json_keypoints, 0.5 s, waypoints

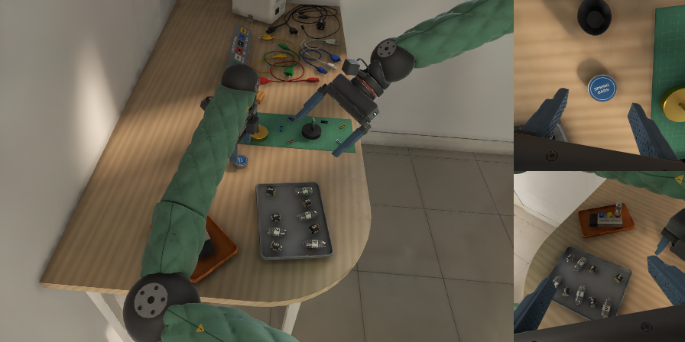R 706 64 232, 6 77 -64, 99 5 14, 110. L 895 147 69, 0 0 -100, 53 -85 0, 72. Camera 299 524 781, 53 -39 -75, -56 -83 3
{"right": {"points": [698.8, -28.2, 309.1, 641.5, 60.7, 222.9, 769.8, 66.8, 241.5]}, "left": {"points": [894.3, 147.1, 188.9, 919.3, 107.8, 69.1, 870.1, 185.7, 68.7]}}

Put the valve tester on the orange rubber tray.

{"right": {"points": [698.7, -28.1, 308.8, 641.5, 60.9, 222.6, 769.8, 66.9, 241.5]}, "left": {"points": [864.7, 168.8, 255.1, 898.7, 113.1, 135.2, 830.1, 223.5, 134.9]}}
